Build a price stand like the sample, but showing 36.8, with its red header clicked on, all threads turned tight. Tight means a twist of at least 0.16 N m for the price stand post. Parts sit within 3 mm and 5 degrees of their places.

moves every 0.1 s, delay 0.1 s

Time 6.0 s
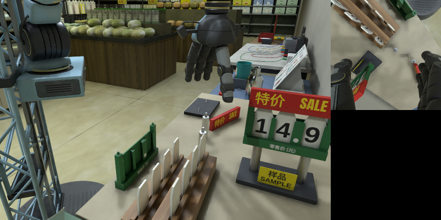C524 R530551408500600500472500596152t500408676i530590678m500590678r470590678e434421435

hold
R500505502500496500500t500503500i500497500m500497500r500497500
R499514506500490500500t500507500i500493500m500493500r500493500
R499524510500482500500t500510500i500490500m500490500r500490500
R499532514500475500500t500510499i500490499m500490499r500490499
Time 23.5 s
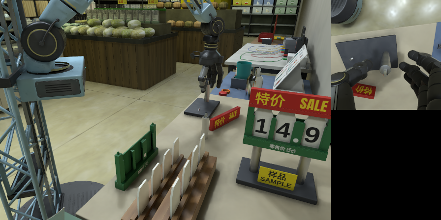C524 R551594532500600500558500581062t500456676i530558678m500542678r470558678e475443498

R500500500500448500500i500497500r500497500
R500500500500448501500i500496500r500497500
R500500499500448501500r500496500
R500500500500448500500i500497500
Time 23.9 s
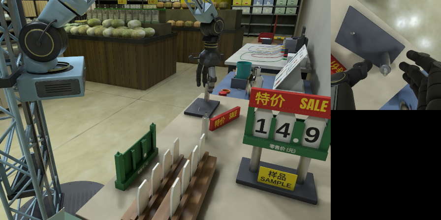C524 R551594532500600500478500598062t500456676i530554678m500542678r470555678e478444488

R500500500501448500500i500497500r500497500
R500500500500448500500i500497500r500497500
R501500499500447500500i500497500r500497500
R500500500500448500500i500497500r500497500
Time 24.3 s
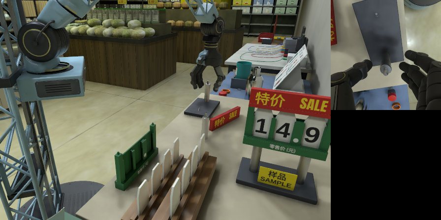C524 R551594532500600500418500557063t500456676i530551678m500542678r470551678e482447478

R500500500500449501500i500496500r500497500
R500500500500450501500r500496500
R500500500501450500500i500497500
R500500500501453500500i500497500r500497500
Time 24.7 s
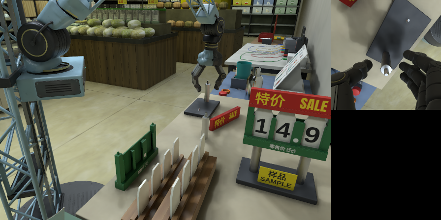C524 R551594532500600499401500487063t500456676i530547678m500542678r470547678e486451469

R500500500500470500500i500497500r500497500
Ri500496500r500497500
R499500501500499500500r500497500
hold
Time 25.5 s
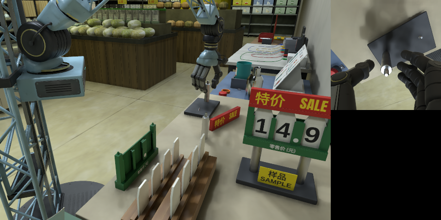C524 R551594532500600500416500445047t500464676i530542678m500535679r470542678e488454463

Rm500488500
Rm500487499
Rm500488498
Rt500501500m500489498
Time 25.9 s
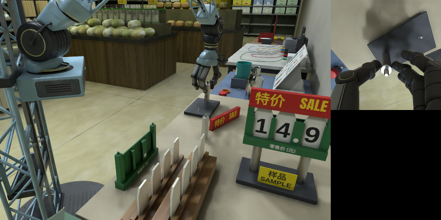C524 R551594532500600500416500445023t500476676i530542678m500523680r470542678e488454463

Rm500485496
Rt500503499m500486496
Rt500504499
Rt500505499
Rt500506498
R501500500500501500500t500507498
R501500500500509500500
R501500500500520500500
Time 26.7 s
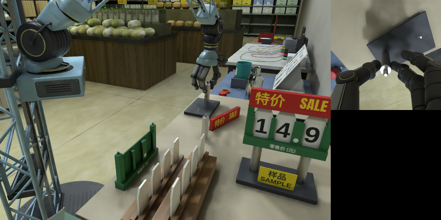C524 R550594532500600500416500446020t500477676i530542678m500520680r470542678e488454463

R500500500500534500500
R500500500500545499500
R500500500500550499500
R500500500500552500500t500501500
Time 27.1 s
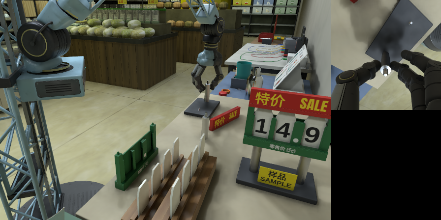C524 R550594532500600500400500495020t500477676i530542678m500520680r470542678e486451469

R500500499500552500500t500501499
R500500500500553500500t500502499
R500500499499553500500t500504498
R500500499499553500500t500506498
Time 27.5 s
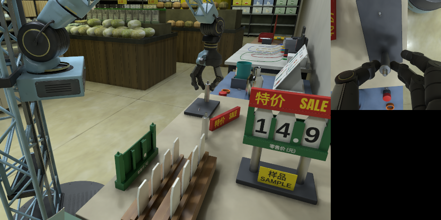C524 R550594532499600501423499564020t500475676i530542678m500519680r470542678e482447478

R500500499499552500500t500508498
R500500499500552500500
R499500499500552500500
R499500499499552500500t500502500
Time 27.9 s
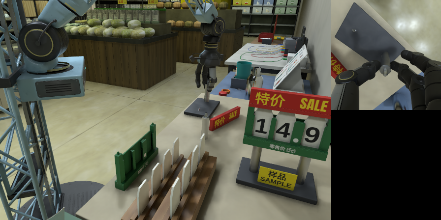C524 R551594532499600501478499598020t500476676i530542678m500519680r470542678e479444487

R499501499499553500500
R499501499499553500500t500503499
R498501499499552500500t500505498
R498501499499552500500t500507497
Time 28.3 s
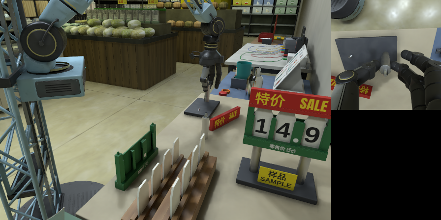C524 R551594532500600500559500581020t500476676i530542678m500519680r470542678e475443497

R498501499500552500500t500508497
R498501499500553500500e490501526
R498501499500553501500
R498501500499552501500
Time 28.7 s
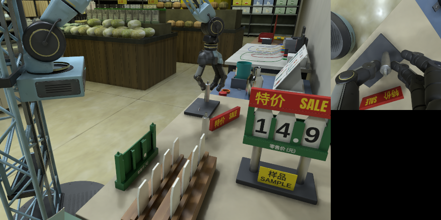C524 R551594532501600501598499519020t500477676i530542678m500520680r470542678e471443506

R498501500499552501500
R498501500499552501500
R497501500500553501500
R497501500500553501500
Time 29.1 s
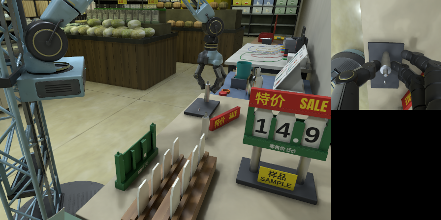C524 R551594532500600500585500448020t500477676i530542678m500520680r470542678e468444517

R497501500500552501500
R498501500499552501500
R498502500499552501500
R497502501499552501500t500501500
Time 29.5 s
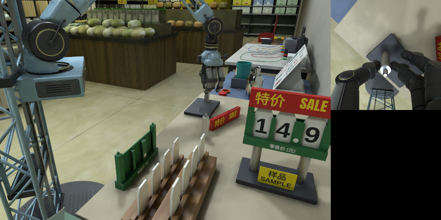C524 R551593531500600500526500404020t500477676i530542678m500520680r470542678e465446526

R497501501500552500500
R498502501500551501500t500502500
R498502501500551501500t500504500e492514527
R498502501499550501500t500506499
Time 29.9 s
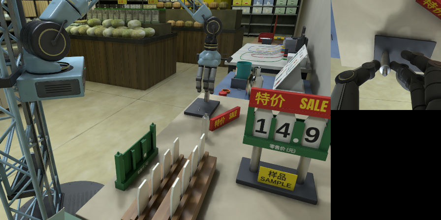C524 R551593531500600500455500411020t500475677i530542678m500519680r470542678e462450535

R498502502499549501500t500508498
R499502501500536501500
R499502501500517500500
hold
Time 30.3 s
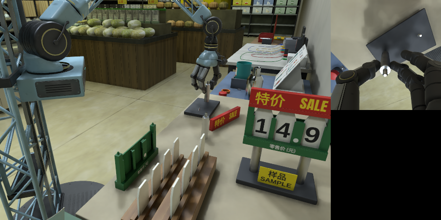C524 R551593531500600500413500451020t500476677i530542678m500519680r470542678e459455545

hold
R499502501500496501500t500501499m500489496
R499502501500490501500t500501500m500495499
R499502501500475500500t500501500m500501500
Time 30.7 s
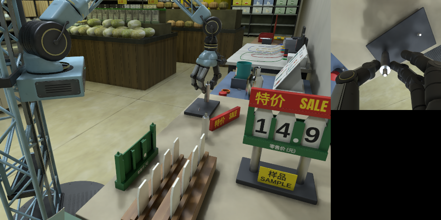C524 R551594531500600500414500449020t500475677i530542678m500519680r470542678e458455545

R499501501500459500500t500501500i500501500r500501500
R500501500500451500500t500499500m500501500
R500500499501449500500i500502500r500502500
R500500500501449500500t500497500i500503500m500501500r500503500
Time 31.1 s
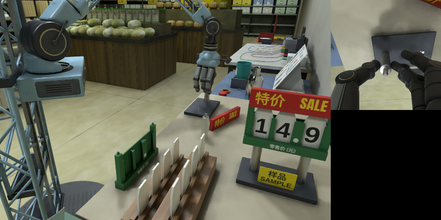C524 R550594532500600499446499416023t500475677i530542678m500521680r470543678e460452539

R500499500501448500500t500494500i500506500m500505499r500506500
R500499500501448500500t500491499i500506500m500508498r500506500
R500499500501448500500t500491499i500503500m500510498r500503500
R500500500500448500500m500509499
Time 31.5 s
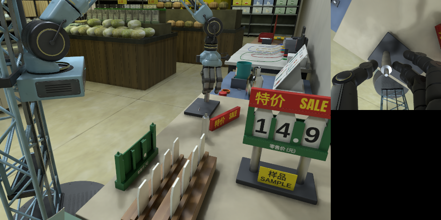C524 R550594532500600500526500404036t500468677i530548678m500527679r470548678e464447529

R500500500500447500500i500499500r500498500
R499500500501447500500i500498500
R500499499501448500500i500497500r500497500
R500499499501448500500i500496500r500497500
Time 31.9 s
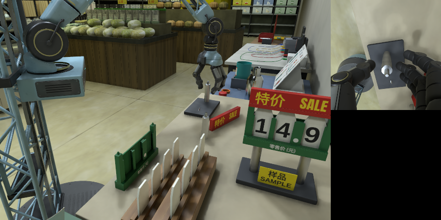C524 R550594532500600500580500440047t500463676i530548678m500534678r470548678e467445519

R500500500500448500500r500497500
R500500500501448500500i500497500r500497500
R500500500501448500500i500497500r500497500
R500500499501448500500i500497500r500496500
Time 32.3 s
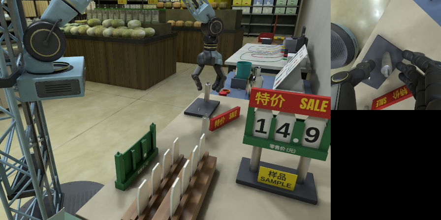C524 R550594532500600500598500519048t500463676i530544678m500534678r470544678e470443509

R500499500500447500500i500497500
R500499500500447500500i500497500r500497500
R500500500500448500500i500496500r500497500
R500500499500448500500r500496500
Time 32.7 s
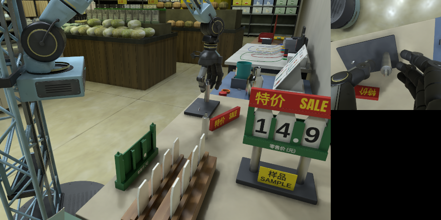C524 R550594532500600500558500581048t500463676i530540678m500534678r470541678e474443499

R500500500500448500500i500497500
R500500500501448500500i500497500r500497500e508503479
R500500500501448501500i500497500r500497500
R500500499500448501500i500497500
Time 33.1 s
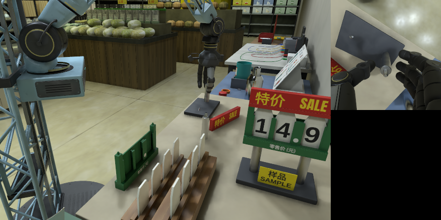C524 R550594532500600500487500599048t500463676i530537678m500534678r470537678e477444490

R500500500500447500500
R501500500500447500500
R500500500500448500500
R500500500500448500500
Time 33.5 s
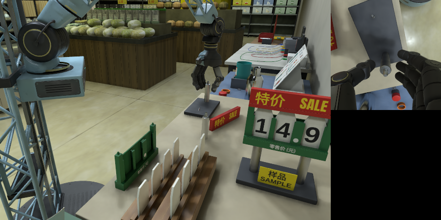C524 R550594532500600500423500564048t500463676i530535678m500534678r470535678e481446481

R500500500501448500500
R500499500501449500500
R500500499500450500500
R500500500500450500500
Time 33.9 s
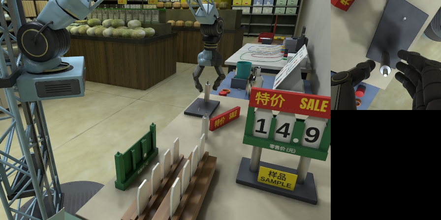C524 R550594532500600500400500504048t500463676i530534678m500534678r470535678e484450471

R500500500500453501500
R500501500500470500500
hold
R499500501500499500500
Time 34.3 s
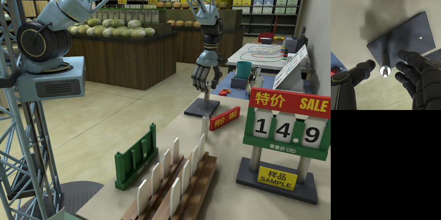C524 R550594531500600500417500445048t500463676i530534678m500534678r470535678e487454464

hold
hold
Rt500511500m500489500
Rt500514500m500491501
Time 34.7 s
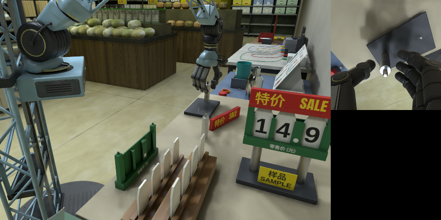C524 R550594531500600500416500445047t500463676i530534678m500534678r470535678e488454464

Rm500491501
Rm500489500
Rm500489499
Rt500504499
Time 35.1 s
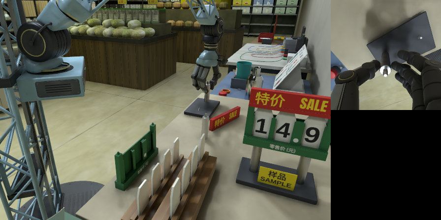C524 R550594532500600500416500445022t500475676i530534678m500521679r470535678e488454464

Rt500506499m500490498
Rt500508498m500486496
Rt500509498m500484495
Rt500510497m500483494
Rt500511496
Rt500512495
R500500501500501500500
R500500501500509500500
R500500500500520500500
R500500500500534499500
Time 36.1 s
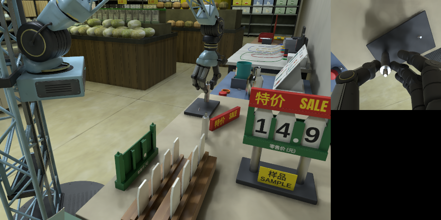C524 R550594532500600500415499447019t500477676i530534678m500519680r470535678e487454464

R500500500500544499500
R500500500500550500500
R501500500500552500500
R501500500500552500500
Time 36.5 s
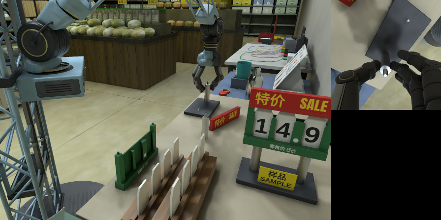C524 R550594532499600500400499504019t500477676i530534678m500519680r470535678e485450471

R501500500500552499500
R501500500500552499500
R500500500499553500500
R500500499499553500500
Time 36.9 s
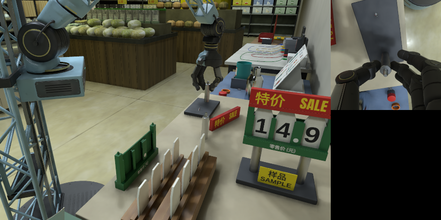C524 R550594532499600501429499571019t500477676i530534678m500519680r470535678e481446480

R500500499499552500500
R500500499500552499500
R500500499500552500500
R500500499499553500500
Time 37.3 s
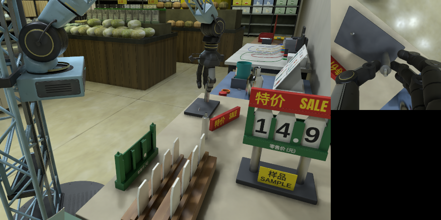C524 R551594532500600501497499600019t500477676i530534678m500519680r470535678e478444490

R500500499499553500500
R499500499499552500500
R499500499499552501500
R499500499499552501500
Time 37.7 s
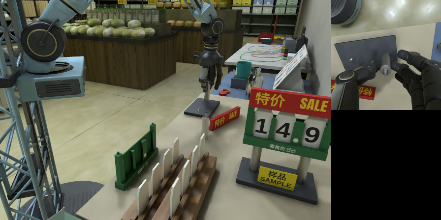C524 R551594532500600501566499575019t500477676i530534678m500519680r470535678e474443499

R499501499499552500500
R499501499499552500500
R499501499499553501500
R498501499500553501500
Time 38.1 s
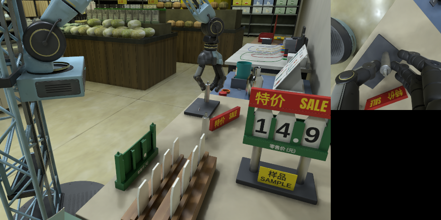C524 R551594532501600501599499511019t500477676i530534678m500519680r470535678e471443509

R498501499500552501500
R498501500499552501500
R498501500499552501500
R498501500499552501500e491508528
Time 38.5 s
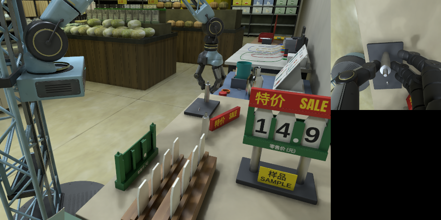C524 R551594532501600501585500448019t500477676i530534678m500519680r470535678e467444518

R498501500500552501500
R498501500500552501500
R498501500500553501500
R498501500500552501500
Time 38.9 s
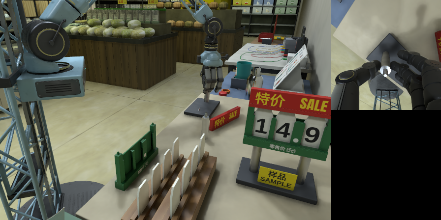C524 R551594531501600500527500404019t500477676i530534678m500519680r470535678e464447529

R498502501500551501500
R499502501500550501500
R499501501499550501500
R499502501499550501500
